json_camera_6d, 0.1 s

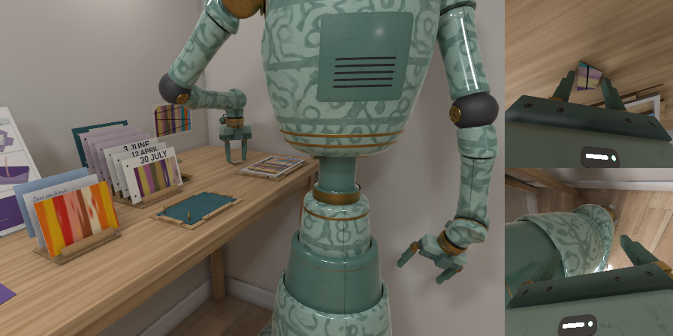R 487 298 979, -30 73 61, 92 40 -3, 110. L -60 -38 1270, 2 96 28, 93 -13 35, 50. Base. Camera 1139, -2 -96 -28
{"right": {"position": [0.487, 0.298, 0.979], "rotation": [0.263, -0.551, 0.792, 0.918, 0.395, -0.029], "gripper": 0.110}, "left": {"position": [-0.060, -0.038, 1.270], "rotation": [-0.370, -0.254, 0.894, 0.929, -0.125, 0.349], "gripper": 0.050}, "base": [0.000, 0.000, 0.000]}

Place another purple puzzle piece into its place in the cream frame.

{"right": {"position": [0.487, 0.298, 0.979], "rotation": [0.263, -0.551, 0.792, 0.918, 0.395, -0.029], "gripper": 0.110}, "left": {"position": [-0.060, -0.034, 1.271], "rotation": [-0.369, -0.256, 0.894, 0.929, -0.125, 0.347], "gripper": 0.050}, "base": [0.000, 0.000, 0.000]}
